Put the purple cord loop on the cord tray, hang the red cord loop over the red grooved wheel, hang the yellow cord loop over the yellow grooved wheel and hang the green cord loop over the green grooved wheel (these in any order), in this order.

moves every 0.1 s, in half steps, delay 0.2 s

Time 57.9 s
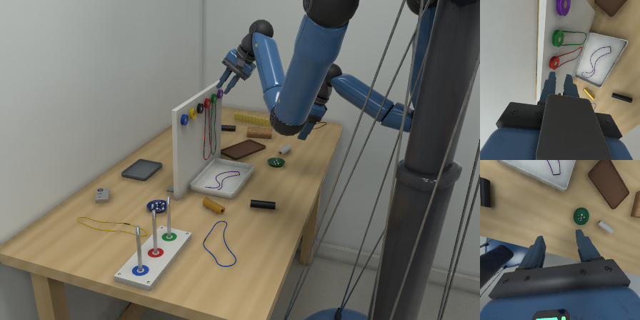C525 R559643617468593517483476596060e645613572 L493607616450585517581553474020e540605544

L499516405517474484500
L486516405517472484500
L476518407517472484500
L470518410514472485500
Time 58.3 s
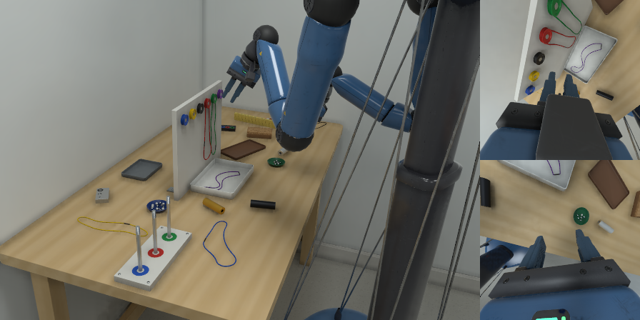C525 R559643617467593517483476596060e645613572 L496610599455587521588547496020e543610530

L462518411514472485500
L455518412512470486500
L450518414511470488500
L444518417510468489500
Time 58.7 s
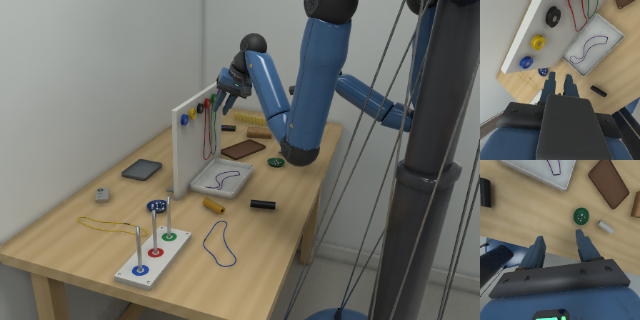C525 R559643617468593517483476596060e645613572 L490614579461589523592535520020e546613515

L436518422507468490500
L432520427505468491500
L427520431504466493500
L422520433505466496500
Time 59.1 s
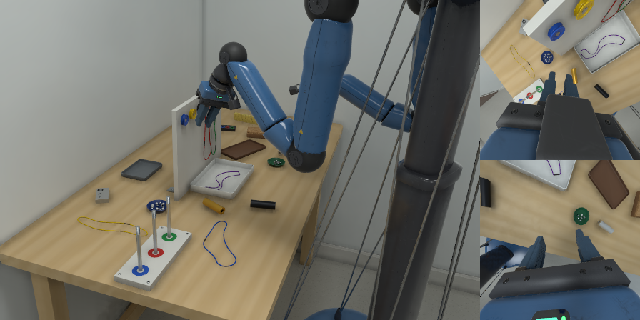C525 R559643617467593517483476596060e645613572 L477618560464591522587524544020e548614509

L419522438504466497500
L417526444504466497500
L415530447504466500500
L416534450504466500500
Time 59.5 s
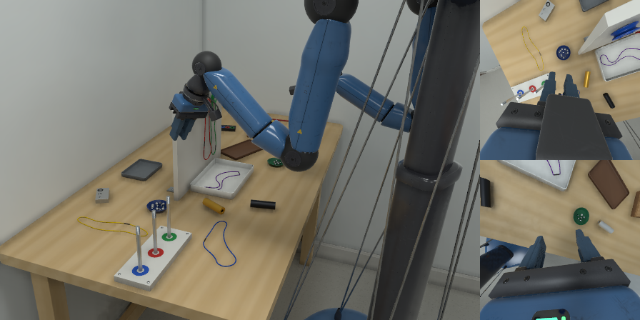C525 R559643617468593517483476596060e645613572 L461623545464592516573517566020e543613510

L417542455504466497500
L419550461504466493500
L427558467504468488500
L433566472503470486500
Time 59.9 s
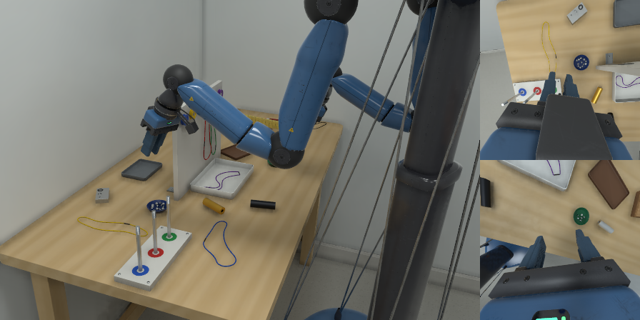C525 R559643617468593517483476596060e645613572 L442631534463592510554513583020e534612511

L444574478504470484500
L455578483504468484500
L465584489504468484500
L475588492503470486500
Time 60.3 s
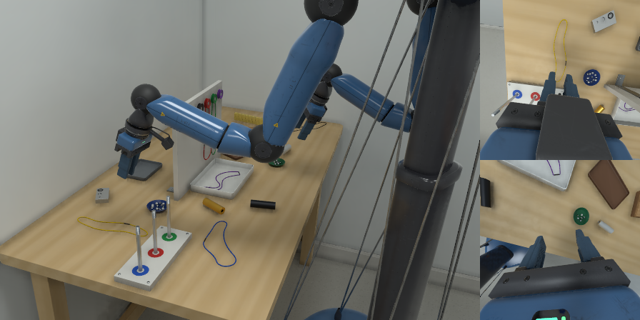C525 R559643617468593517483476596060e645613572 L428646527471596506534505594020e521609511

L486576497503476490500
L495558502502482492500
L499536502502488496500
L499516502500494500500
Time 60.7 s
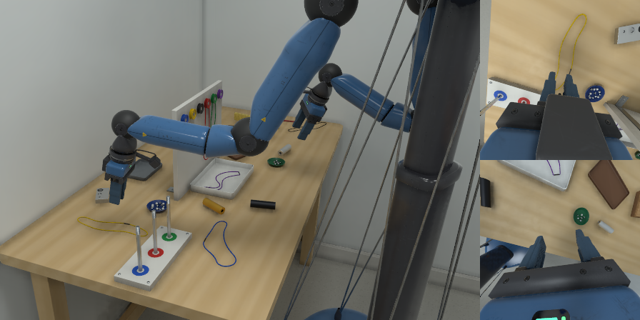C525 R559643617468593517483476596060e645613572 L422664525481598503512499599020e513605512

L502506501500498500500
hold
L500500500
hold
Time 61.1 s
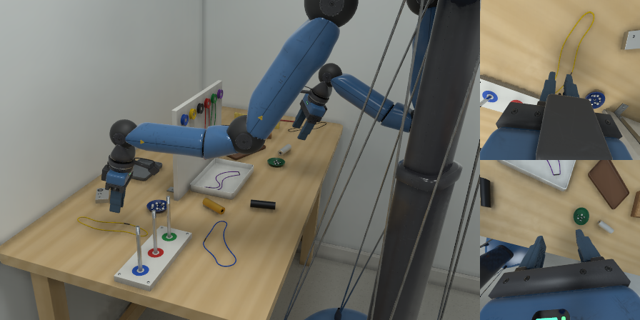C525 R559643617468593517483476596060e645613572 L422669525483598503506498600020e511604512

hold
hold
L499498502
hold
L499500502
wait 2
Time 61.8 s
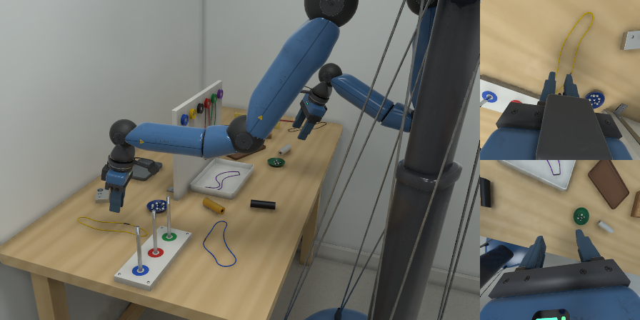C525 R559643617468593517483476596060e645613572 L422669525483598503506498600020e511604512

hold
L504528497498500490500
L509556496497502483500
L506560496497502480500
L504554497496502482500
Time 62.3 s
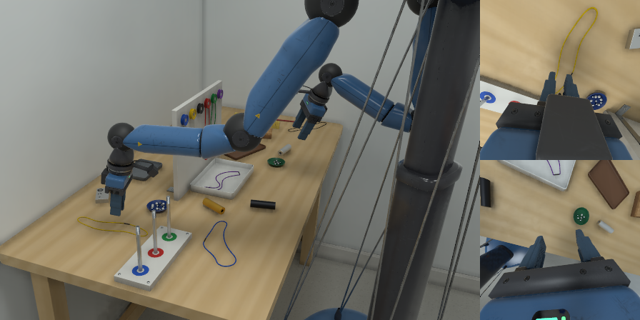C525 R559643617467593517483476596060e645613572 L422674525488599502506499600020e509603512

L503544499497502487500
L504536500499502493500
L503524499
L503516499
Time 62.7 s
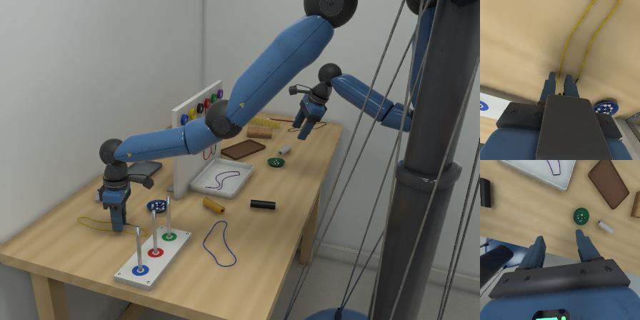C525 R559643617468593517483476596060e645613572 L423685525499600500508500600020e497595514

L500508500500500500500
L500502500
hold
L500502500500500500480
